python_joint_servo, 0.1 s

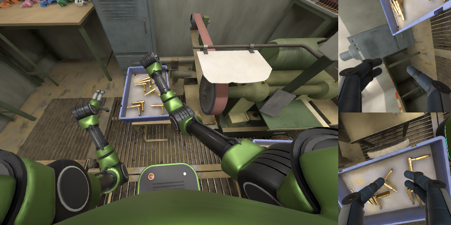R joints -26 48 67 -31 -82 -148, 727 17 708, 5 -13 -99, -97 22 -8, 41, tips 0 -30 145, 12 28 147, -12 28 147. L joints 25 5 121 0 -85 -40, 615 409 708, 96 -1 -27, -24 43 -87, 51, tips 0 35 145, 12 -34 147, -12 -34 147. Torso joints 292. Base. Head -4 58. Camera 102 -3 1283, 53 -4 -85, -7 -100 0
right.servo_j([-0.461, 0.842, 1.171, -0.538, -1.432, -2.582])
right.gripper.move(0.041)
right.move_thumb(0.000, -0.030, 0.145)
right.move_index(0.012, 0.028, 0.147)
right.move_middle(-0.012, 0.028, 0.147)
left.servo_j([0.440, 0.085, 2.104, 0.001, -1.488, -0.701])
left.gripper.move(0.051)
left.move_thumb(0.000, 0.035, 0.145)
left.move_index(0.012, -0.034, 0.147)
left.move_middle(-0.012, -0.034, 0.147)
torso.move(0.292)
base.move(0.000, 0.000, 0.000)
head.move(-0.070, 1.012)

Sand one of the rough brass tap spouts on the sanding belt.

right.servo_j([-0.473, 0.739, 1.174, -0.452, -1.364, -2.587])
right.gripper.move(0.040)
right.move_thumb(0.000, -0.029, 0.145)
left.gripper.move(0.052)
head.move(-0.071, 1.012)
